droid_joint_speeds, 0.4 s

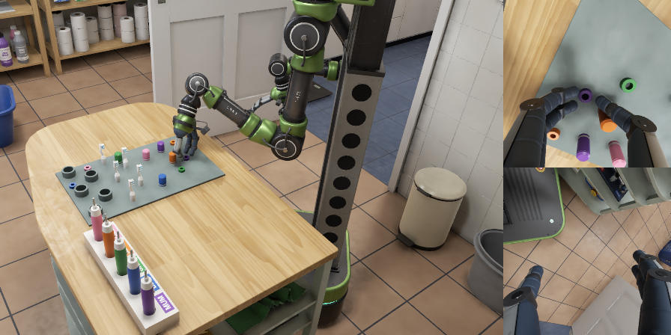R joints -1 -48 138 0 -109 0, 184 -220 760, 37 0 -93, 93 0 37, 126, tips 0 -75 146, 12 74 147, -12 74 147. L joints -6 -4 125 -40 -105 -120, 429 251 852, 0 0 -100, 34 94 0, 24, tips 0 21 145, 12 -20 146, -12 -21 146. Torso joints 566. Base. Camera 103 1579 1806, 6 -80 -59, -99 -12 6

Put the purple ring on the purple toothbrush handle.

[0.00, 0.00, 0.00, 0.00, 0.00, 0.00, 0.00, 0.000, 0.000, 0.000, 0.000, 0.000, 0.000, 0.000, 0.000, 0.000, 0.00, -0.01, -0.04, 0.01, 0.04, 0.03, 0.81, 0.000, -0.004, 0.000, 0.000, 0.003, -0.001, 0.000, 0.004, 0.001, 0.000, 0.000, 0.000, 0.000]
